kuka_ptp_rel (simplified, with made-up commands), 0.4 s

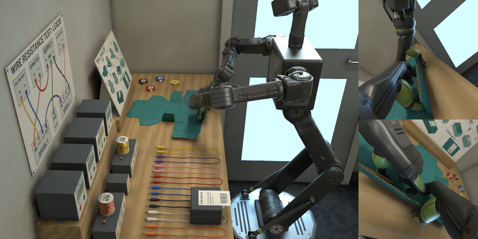R joints 63 52 -91 130 27 -83 91, 399 -173 14, -2 0 -100, 99 -12 -2, 63, tips 14 22 124, 20 106 124, 3 94 121, -13 106 121, -29 104 102. L joints 88 15 -120 86 -19 22 95, 415 -100 19, -3 -30 -95, 12 95 -30, 28, tips 15 -17 107, 16 -77 107, 7 -43 74, -10 -40 66, -22 -39 59. Torso joints 448. Base. Camera 487 1630 1051, 2 -85 -53, -100 -2 0

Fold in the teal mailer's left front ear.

R: GRIP(48.6)
L: PTP_REL {A1 1.10, A2 0.60, A3 0.47, A4 -1.11, A5 0.49, A6 2.05, A7 0.17}
L: GRIP(24.0)
L: SET_thumb({thumb_x 1.0, thumb_y -5.4, thumb_z -0.3})
L: SET_index({index_x 1.0, index_y 4.7, index_z -0.6})
